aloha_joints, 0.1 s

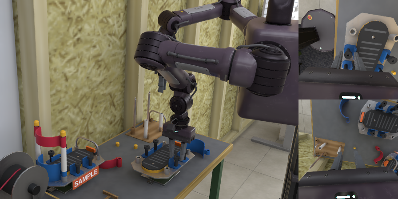R joints 119 56 -122 109 -77 13 140, 467 -270 279, 0 0 -100, 0 100 0, 31. L joints 95 -3 -122 102 -58 -2 -90, 335 -34 107, -1 0 -100, 97 -23 -1, 32. Torso joints 776. Base. Camera 114 1161 760, 26 -90 -34, -96 -29 5
[1.652, -0.055, -2.129, 1.783, -1.014, -0.033, -1.569, 0.29, 2.085, 0.972, -2.128, 1.894, -1.351, 0.225, 2.439, 0.29, 0.776, 0.000, 0.000, 0.000]

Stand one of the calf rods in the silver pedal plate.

[1.653, -0.055, -2.131, 1.783, -1.012, -0.032, -1.576, 0.29, 2.085, 0.973, -2.128, 1.894, -1.351, 0.225, 2.439, 0.29, 0.776, 0.000, 0.000, 0.000]
